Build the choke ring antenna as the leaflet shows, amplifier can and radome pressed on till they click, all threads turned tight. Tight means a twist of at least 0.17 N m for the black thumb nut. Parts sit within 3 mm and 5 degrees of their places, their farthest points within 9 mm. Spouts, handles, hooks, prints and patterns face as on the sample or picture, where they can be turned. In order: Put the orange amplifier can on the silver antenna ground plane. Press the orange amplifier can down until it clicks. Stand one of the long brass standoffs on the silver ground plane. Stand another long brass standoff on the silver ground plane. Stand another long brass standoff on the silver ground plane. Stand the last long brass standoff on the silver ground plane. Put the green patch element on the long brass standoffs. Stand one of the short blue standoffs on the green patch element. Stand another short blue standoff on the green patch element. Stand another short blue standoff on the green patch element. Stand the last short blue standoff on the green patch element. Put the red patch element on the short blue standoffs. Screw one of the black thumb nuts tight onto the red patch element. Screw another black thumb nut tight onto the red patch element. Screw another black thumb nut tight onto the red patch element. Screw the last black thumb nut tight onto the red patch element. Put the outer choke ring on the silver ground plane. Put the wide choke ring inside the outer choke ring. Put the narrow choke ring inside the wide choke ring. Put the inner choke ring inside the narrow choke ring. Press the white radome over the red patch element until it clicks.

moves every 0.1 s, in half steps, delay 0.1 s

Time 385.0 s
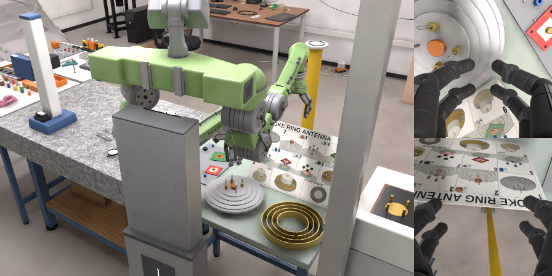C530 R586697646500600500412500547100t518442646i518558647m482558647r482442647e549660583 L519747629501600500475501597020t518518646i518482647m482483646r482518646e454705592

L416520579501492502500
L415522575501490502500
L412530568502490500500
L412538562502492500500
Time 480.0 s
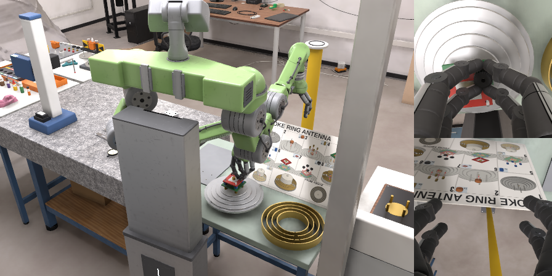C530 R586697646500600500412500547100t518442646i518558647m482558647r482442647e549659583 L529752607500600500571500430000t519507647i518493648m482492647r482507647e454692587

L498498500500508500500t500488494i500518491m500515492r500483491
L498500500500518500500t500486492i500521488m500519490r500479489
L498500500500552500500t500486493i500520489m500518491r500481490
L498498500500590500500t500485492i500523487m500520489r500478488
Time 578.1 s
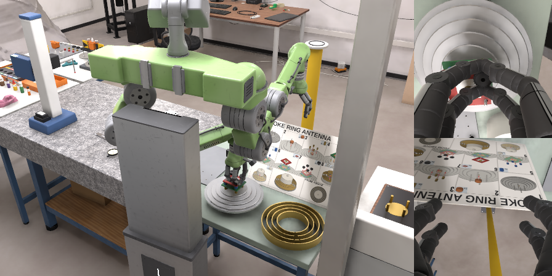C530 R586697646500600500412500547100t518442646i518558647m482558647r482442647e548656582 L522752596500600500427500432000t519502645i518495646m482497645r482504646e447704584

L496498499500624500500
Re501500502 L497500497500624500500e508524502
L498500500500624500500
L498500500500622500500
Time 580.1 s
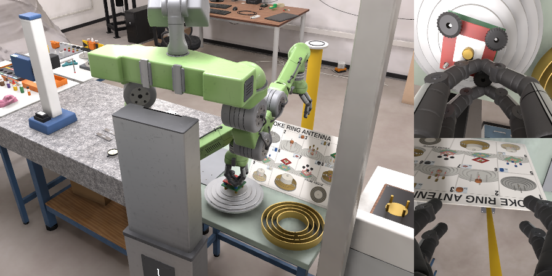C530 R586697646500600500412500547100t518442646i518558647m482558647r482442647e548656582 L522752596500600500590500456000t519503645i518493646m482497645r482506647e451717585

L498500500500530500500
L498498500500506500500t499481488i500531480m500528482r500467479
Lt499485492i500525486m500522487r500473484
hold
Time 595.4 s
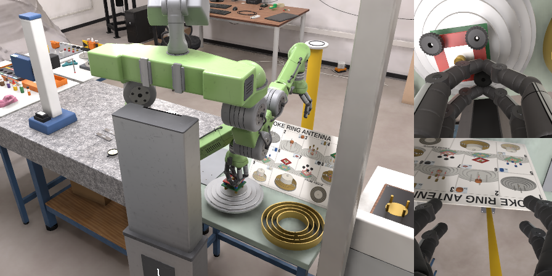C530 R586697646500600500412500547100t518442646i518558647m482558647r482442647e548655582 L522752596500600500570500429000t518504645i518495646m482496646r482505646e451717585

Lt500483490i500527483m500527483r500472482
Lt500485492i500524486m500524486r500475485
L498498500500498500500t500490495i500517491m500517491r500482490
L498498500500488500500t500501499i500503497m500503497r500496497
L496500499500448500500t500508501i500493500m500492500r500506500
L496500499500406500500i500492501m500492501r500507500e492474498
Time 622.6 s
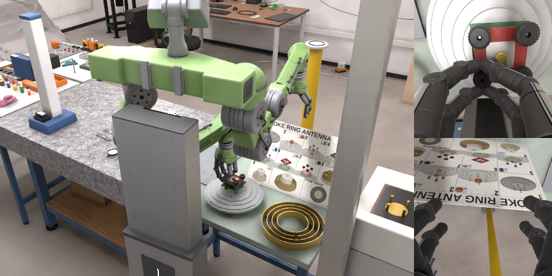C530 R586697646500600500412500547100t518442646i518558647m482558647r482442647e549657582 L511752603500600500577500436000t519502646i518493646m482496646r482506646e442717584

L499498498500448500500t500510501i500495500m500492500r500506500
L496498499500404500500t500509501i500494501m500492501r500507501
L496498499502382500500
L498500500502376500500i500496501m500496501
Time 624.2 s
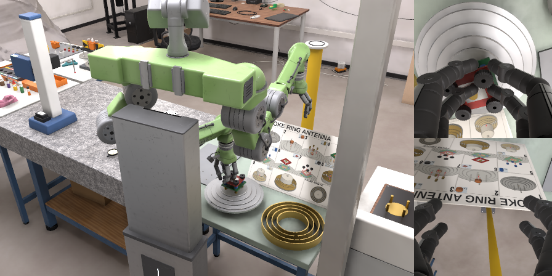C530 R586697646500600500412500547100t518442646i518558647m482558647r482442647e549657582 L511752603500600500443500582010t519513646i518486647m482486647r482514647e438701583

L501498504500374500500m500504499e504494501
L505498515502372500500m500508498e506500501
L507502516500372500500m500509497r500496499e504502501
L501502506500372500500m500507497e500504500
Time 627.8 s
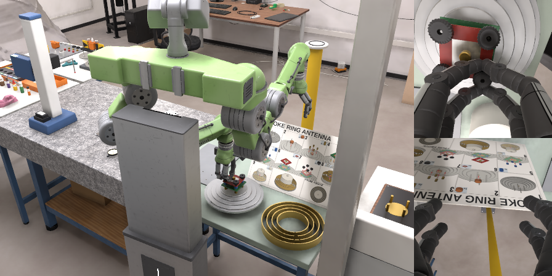C530 R586697646500600500412500547100t518442646i518558647m482558647r482442647e549656582 L511752603500600500443500418000t519504646i518494646m482495646r482505647e438704583

L499498498500624500500
L499498498500624500500
L500498498500624500500
L500498498500622500500
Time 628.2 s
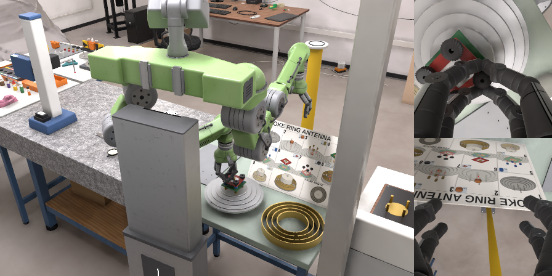C530 R586697646500600500412500547100t518442646i518558647m482558647r482442647e549656582 L511752603500600500402500480000t519503646i518494646m482495646r482505647e439709583

L499498498500622500500e506508501
L499500498500624500500e502500500
L499500498500624500500
L499498498500624500500e504502501
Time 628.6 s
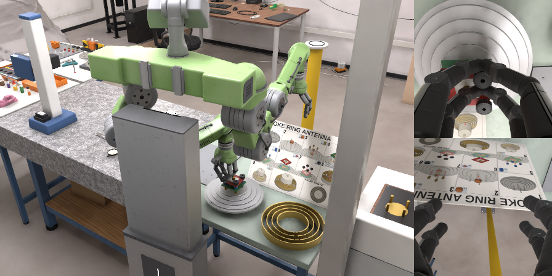C530 R586697646500600500412500547100t518442646i518558647m482558647r482442647e549656582 L511752604500600500429500570000t519503646i518494646m482495646r482505647e440711584

L499498498500624500500e504500501
L499498498500624500500e502496500
L499498498500622500500e502498500
L499498498500622498500
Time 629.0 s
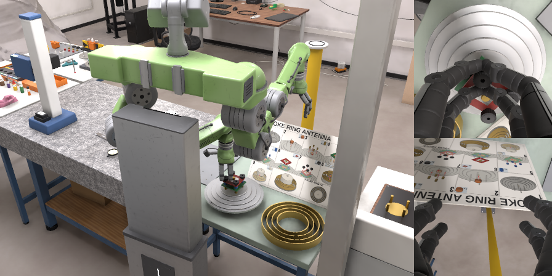C530 R586697646500600500412500547100t518442646i518558647m482558647r482442647e549656582 L511752604500600499497501600000t519503646i518494646m482495646r482505647e440711584

L499498498500624498500
L497498497502624500500
L499498498502624500500
L499500498500624500500
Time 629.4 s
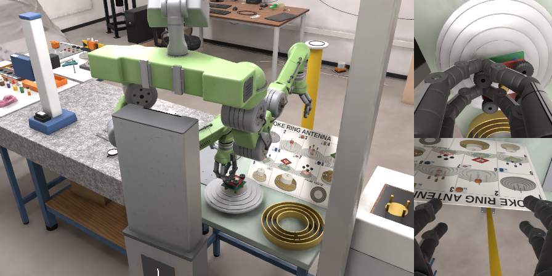C530 R586697646500600500412500547100t518442646i518558647m482558647r482442647e549656582 L511752603500600500581500558000t519503646i518494646m482495646r482505647e441713584

L499498498500624500500
L499498498500622500500
L499500498500622500500
L499500498500616500500
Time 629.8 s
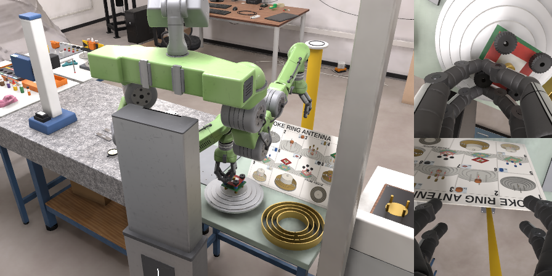C530 R586697646500600500412500547100t518442646i518558647m482558647r482442647e549656582 L511752603500600500597500475000t519503646i518494646m482495646r482505647e442716584

L499498498500574500500
L499498498500532500500
hold
hold
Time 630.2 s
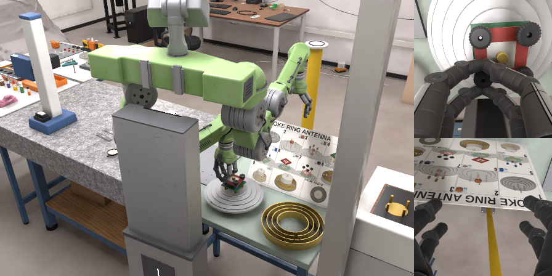C530 R586697646500600500412500547100t518442646i518558647m482558647r482442647e548656582 L511752603500600500577500436000t519503646i518494646m482495646r482505647e442717584

L499498498500496500500t499479487i500533478m500532479r500466477
L499498498500488500500t499485491i500525485m500524485r500475484
L499500498500448500500t499499498i500508495m500506496r500493495
L499500498500404500500t500509501i500495500m500493500r500507500
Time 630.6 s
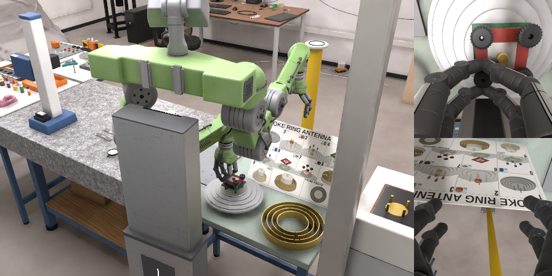C530 R586697646500600500412500547100t518442646i518558647m482558647r482442647e549656582 L511752603500600500581500441000t519504646i518494646m482495646r482505646e442717584

L499498498500380500500t500509501i500493501m500493501r500509501
L499498498500376500500i500493501m500494501r500507501
L499498498500376500500i500495501
L498500500502376500500r500502500
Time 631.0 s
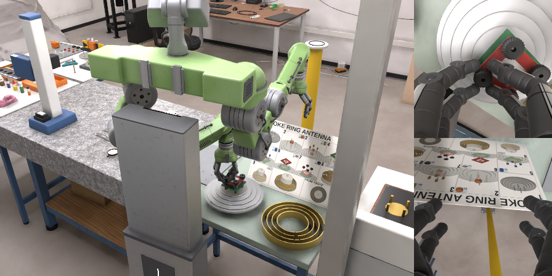C530 R586697646500600500412500547100t518442646i518558647m482558647r482442647e549656582 L511752603500600499600500509008t518513647i518489646m482489647r482511647e441713584

L498500500502374500500m500499500
L498500500500376500500
L498498500500376498500
L498500500500376500500
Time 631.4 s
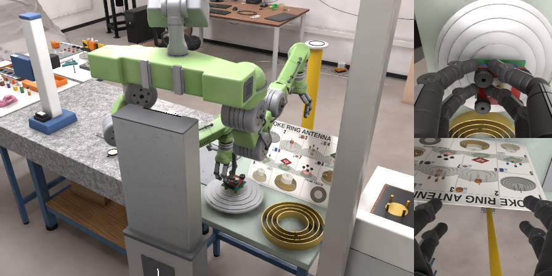C530 R586697646500600500412500547100t518442646i518558647m482558647r482442647e549656582 L511752603500600500548500588011t518513647i518487647m482487647r482510645e440709583

L499500498500374500500r500504502
L499500498500374500500r500503501
L499498498500376500500r500501500
L499498498500376500500
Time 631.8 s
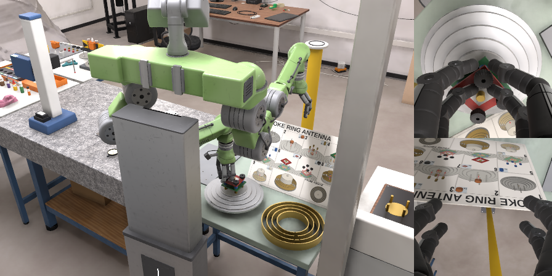C530 R586697646500600500412500547100t518442646i518558647m482558647r482442647e549656582 L511752603500600500462500593011t518513647i518487647m482487647r482514647e438704583

L498498500500376500500
L498500500500374500500
L501500506502372500500m500504499e502490500
L505500515502372500500m500508498r500496499e504498501
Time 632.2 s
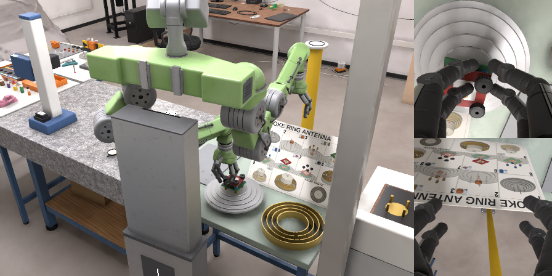C530 R585697645500600500412500547100t518442646i518558647m482558647r482442647e549656582 L511752601500600499409500542011t518513647i518487647m482480648r482517647e437699583

L504502526502370500500m500513497r500493499e504502501
L502504517498372500500m500510497r500496499e502500500
L497502505500374500500m500505499r500499500e500500500
L495496495502374500500m500499500e500500500
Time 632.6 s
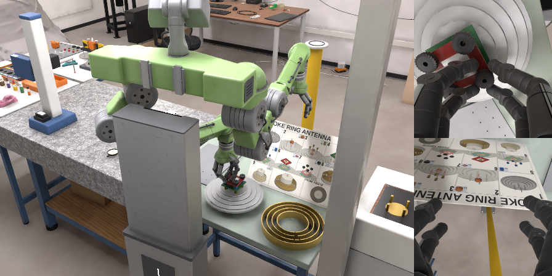C530 R586698647500600500412500547100t518442646i518558647m482558647r482442647e549656582 L512752604500600500410500456011t518513647i518487647m482488646r482513647e438699583

L494498490502374500500r500501500e500502500
L497498493500374500500i500494502e502500500
L500500498500374500500i500495502e502500500
L501500502500376500500
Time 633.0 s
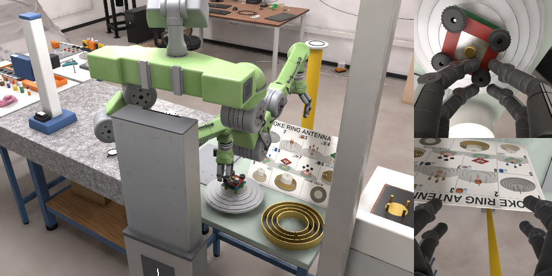C530 R585697646500600500412500547100t518442646i518558647m482558647r482442647e548656582 L511752603500600500478500403010t519514647i518488646m482488646r482513647e437698583

Re501498502 L500502502500376500500i500499500m500499500e500500500
L498500500500384500500i500501499
L497498497500424500500
L497498497500468500500
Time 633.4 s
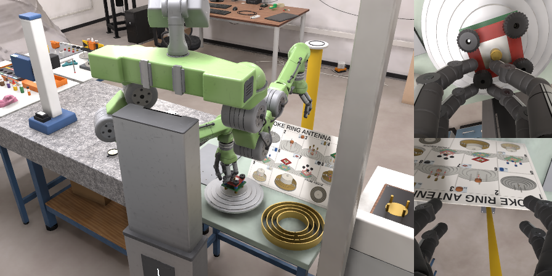C530 R586697646500600500412500547100t518442646i518558647m482558647r482442647e549656582 L512752604500600500559500419013t518515647i518486647m482487646r482513647e438698583

Lt501497499
Lt501497499
Lt500495499i500502500m500502500r500497500
Lt500493499i500504500m500504500r500495500
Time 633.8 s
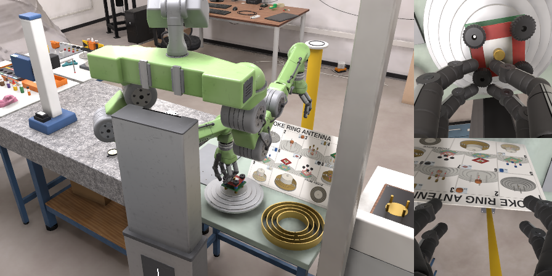C530 R586697646500600500412500547100t518442646i518558647m482558647r482442647e549656582 L511752603500600499570500429012t518515647i518487646m482487646r482513647e438697583

Li500504500m500504500r500495500
Lt501495500i500504500m500505500r500495500
L499498498502502500500t500496500i500504500m500505500r500495500
Lt500496500i500504500m500505500
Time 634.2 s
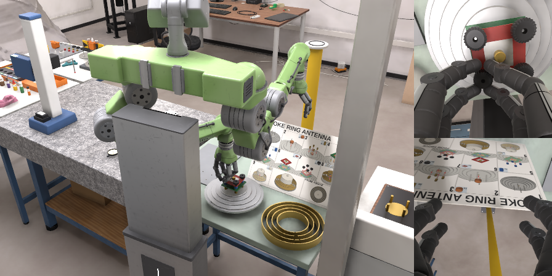C530 R586697646500600500412500547100t518442646i518558647m482558647r482442647e549656582 L511752604500600499570500428001t518507647i518491646m482491646r482508647e438697583

L497498497500504500500i500505500m500504500r500496500
L497500497500510500500t500493496i500510495m500510495r500489494
L498500500500522500500t500486493i500520490m500520490r500479489
Re502500500 L499500498500560500500t500487494i500517491m500518491r500481490e502518500
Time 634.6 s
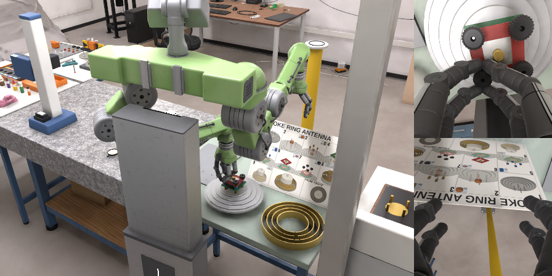C530 R586697646500600500412500547100t518442646i518558647m482558647r482442647e549656582 L511752603500600500567500426000t518506647i518493647m482493647r482506647e437697583

L499498498500598500500t500486493i500520490m500520489r500479489
L499498498500618500500t500484491i500523487m500523487r500476486
L498498500500622500500t500483490i500525485m500526484r500473483
Re500500502 L499500498498624500500t500481489i500528483m500529482r500470481e504524501
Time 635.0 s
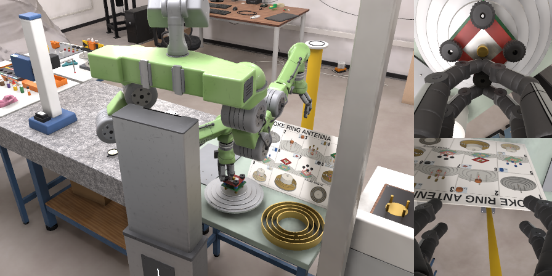C530 R586697646500600500412500547100t518442646i518558647m482558647r482442647e548656582 L511752603499600500505500400000t519503646i518495646m482495646r482505646e438700583

L498498500498624500500t500479487i500531480m500531479r500467478
L498498500500624500500t500478486i500533478m500533478r500466477
L499500498500624500500
Re501500502 L499500498500624500500e506526501
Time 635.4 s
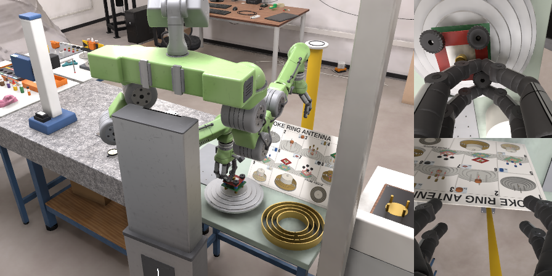C530 R586697646500600500412500547100t518442646i518558647m482558647r482442647e548656582 L511752603500600500426500433000t519503646i518494646m482495646r482505646e439704583

L499498498500622500500
L499498498500622500500
L499500498500624500500
L499500498500624500500
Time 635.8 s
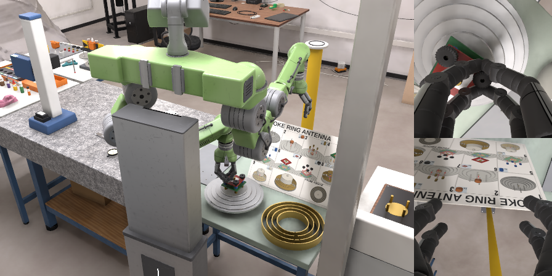C530 R586697646500600500412500547100t518442646i518558647m482558647r482442647e548656582 L511752603500600500401500513000t519503646i518494646m482495646r482505646e439709583

L499498498500622500500e506508501
L499498498500622500500
L499500498500624500500e504502501
L499500498500624500500e504496501
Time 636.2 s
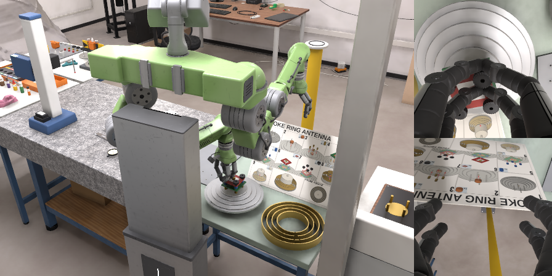C530 R586697646500600500412500547100t518442646i518558647m482558647r482442647e548656582 L511752603500600500446500584000t519503646i518494646m482496646r482505646e440711584

L499500498500622500500e502496500
L499498498500624500500
L499498498500624500500
L499498498500624500500
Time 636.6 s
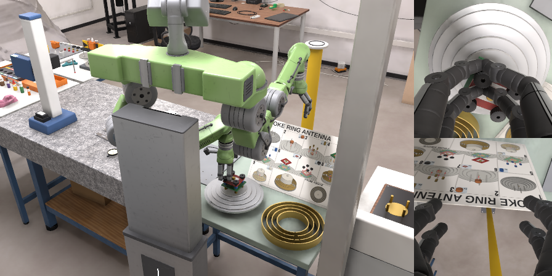C530 R586697646500600500412500547100t518442646i518558647m482558647r482442647e548656582 L511752603500600500529500596000t519503646i518494646m482496646r482505646e440711584

L499498498500624498500
L499498498500624498500
L497500497500624500500
L499500498502622500500
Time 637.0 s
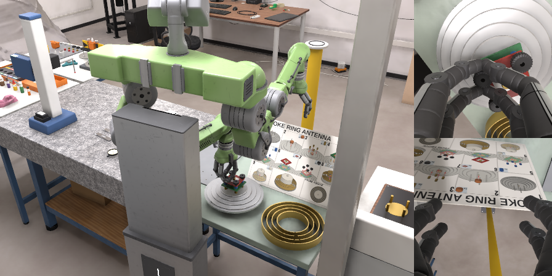C530 R586697646500600500412500547100t518442646i518558647m482558647r482442647e548656582 L511752603500600499592500539000t519503646i518494646m482496646r482505646e441715584

L499498498500622500500
L499498498500624500500
L499498498500616500500
L499500498500574500500
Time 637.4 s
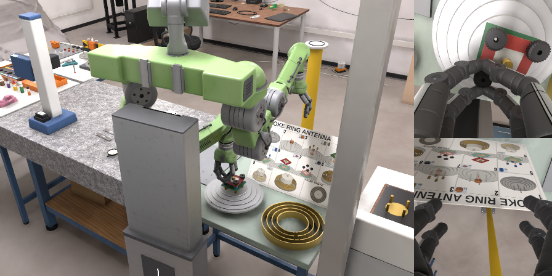C530 R586697646500600500412500547100t518442646i518558647m482558647r482442647e548656582 L511752603500600500589500455000t519503646i518494646m482495646r482505646e442717584

L499500498500530500500
hold
L499498498t499483491i500526485m500525485r500473484
hold
Lt499481489i500529482m500528482r500470481
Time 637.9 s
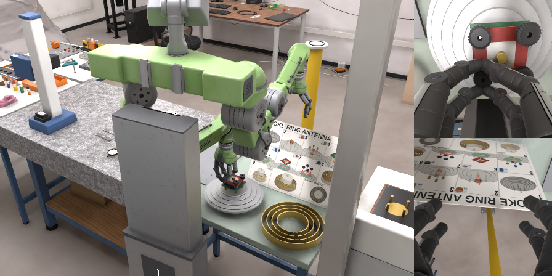C530 R586697646500600500412500547100t518442646i518558647m482558647r482442647e548656582 L511752603500600500577500436000t519503646i518494646m482495646r482505646e442717584

Lt500480488i500530481m500529481r500469480
L499500498500498500500t500486491i500522486m500521487r500477486
L499500498500488500500t500499497i500506495m500505496r500494495
L499498498500448500500t499509501i500495500m500493501r500507500
L499498498500406500500t499509501i500493501m500492501r500508501
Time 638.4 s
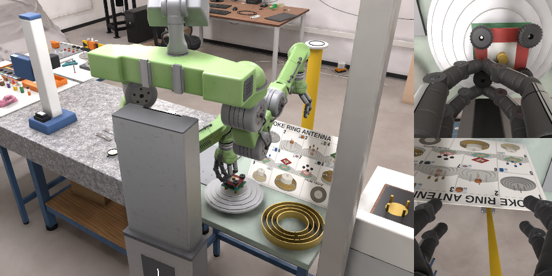C530 R586697646500600500412500547100t518442646i518558647m482558647r482442647e548656582 L511752603499600500581500442000t519505645i518493645m482494646r482506646e442717584

L499498498500382498500r500507501
L496500499500376500500i500495501
L498498500500374500500i500498500
L498498500500374500500
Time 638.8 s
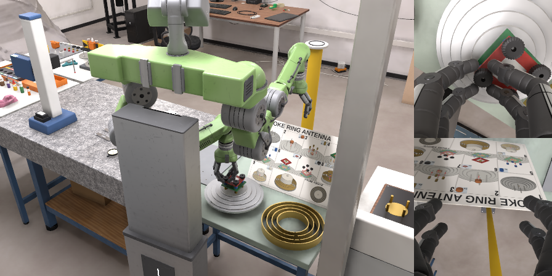C530 R586697646500600500412500547100t518442646i518558647m482558647r482442647e548656582 L511752603500600500600500508009t518513646i518487647m482487647r482513647e441714584

L499500498502376500500
L499500498502376500500
L498500500500376500500
L498500500500376500500
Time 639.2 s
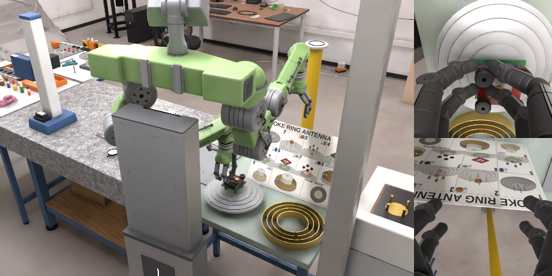C530 R586697646500600500412500547100t518442646i518558647m482558647r482442647e548656582 L511752603500600500547500588010t518513646i518486646m482487647r482510645e439709583

L500500500500376500500r500504502
L500498500500376500500
L498498500500376500500r500501500
L499498498500376500500
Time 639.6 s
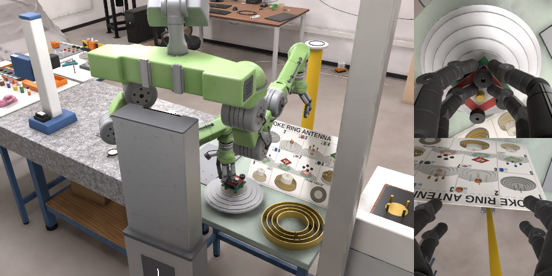C530 R586697646500600500412500547100t518442646i518558647m482558647r482442647e549656582 L511752603500600500462500593010t518513646i518486646m482487647r482514647e439704583

L499500498500376498500
L498500500500374498500
L501498506502374500500m500504499r500499500
L505500515502372500500e506490501
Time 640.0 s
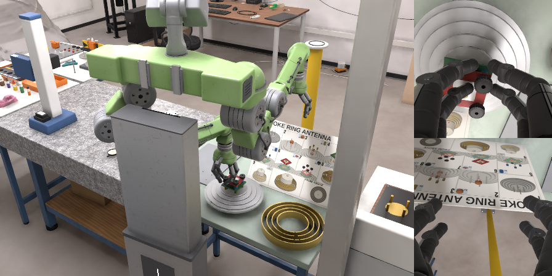C530 R585696645500600500412500547100t518442646i518558647m482558647r482442647e548656582 L511752600501600499405501532010t518513646i518486646m482478649r482518647e437699583

L505500524502370500500m500511497e506496501
L502504511498372500500m500508497e500500500
L498498500500374500500m500503499e500500500
L496498493500374500500m500499500e500502500
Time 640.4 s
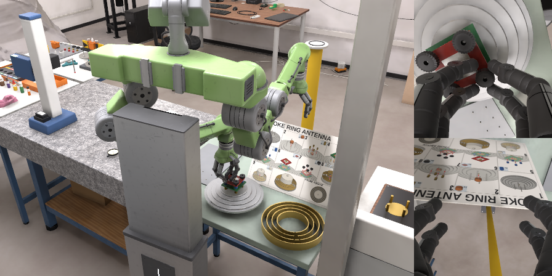C530 R586698647500600499412500547100t518442646i518558647m482558647r482442647e549656582 L512752604500600499416500446008t518513646i518489645m482489646r482513647e438697583

L496498493502374500500i500496502e502502500
L497500495500376500500i500495502m500498501e502502500
L500500500500376500500i500495502e502500500
L501500502500376500500i500498501e502502500
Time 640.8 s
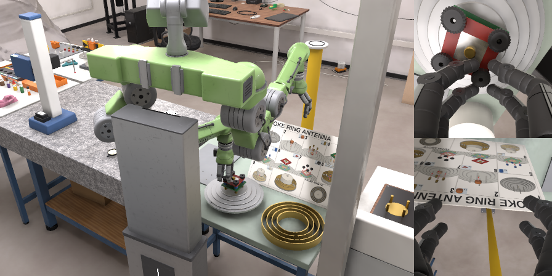C530 R585697645500600500412500547100t518442646i518558647m482558647r482442647e548656582 L511752603500600500488500401010t518513646i518487646m482487646r482513647e438698583

L500500502500374500500
L499500498500382500500i500501500e498490500
L497498495500424500500
hold
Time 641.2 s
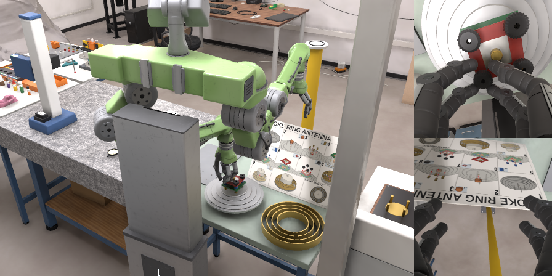C530 R586697646500600500412500547100t518442646i518558647m482558647r482442647e549656582 L511752603500600499566500424012t518514647i518486647m482487647r482513647e437697583

L498498500t501499500
hold
hold
Lt501500500
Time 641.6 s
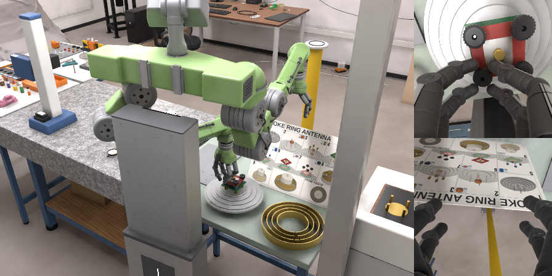C530 R586697646500600500412500547100t518442646i518558647m482558647r482442647e549656582 L511752603500600499570500428010t518513647i518486647m482487647r482513647e437696583

Lt501495500i500506500m500505500r500495500
hold
Lt500496500i500506500m500505500r500495500
Lt500495500i500506500m500505500r500495500
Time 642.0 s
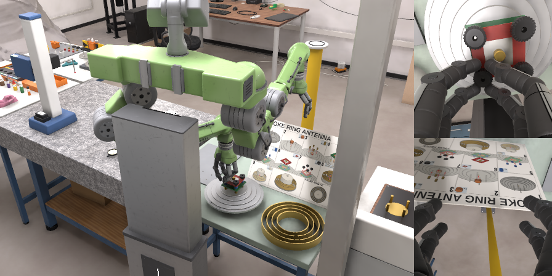C530 R586697646500600500412500547100t518442646i518558647m482558647r482442647e548656582 L511752603500600499570500428002t519508647i518491647m482491647r482509647e437696583

Lt500497499i500506498m500505498r500495498
L499500498500502500500t500491496i500515493m500514494r500486494
L499500498500506500500t500488494i500519490m500518491r500483491
L499500498500514500500
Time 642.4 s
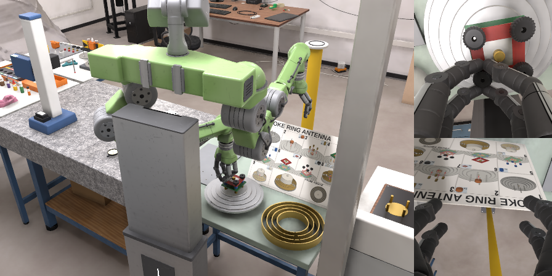C530 R586697646500600500412500547100t518442646i518558647m482558647r482442647e548656582 L511752603500600499569500428000t519506646i518494647m482494646r482506646e437696583

L499498498500540500500t500488494i500519490m500518491r500483491
L499498498500580498500t500486493i500522488m500521489r500479489
L499498498500610498500t499483491i500526485m500524486r500476486
Re501498502 L499498498500622500500t499482490i500527484m500526485r500474485e504526501
